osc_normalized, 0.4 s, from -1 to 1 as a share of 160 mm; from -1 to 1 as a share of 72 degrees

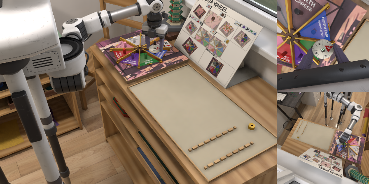R 667 378 92, 0 0 -100, 75 -66 0, 56. Base. Camera 243 -871 939, 19 74 -65, 96 -29 -4

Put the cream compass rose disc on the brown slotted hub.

[-0.215, 0.510, -0.041, -0.001, 0.001, 0.372, 0.16, 0.000, 0.000, 0.000]
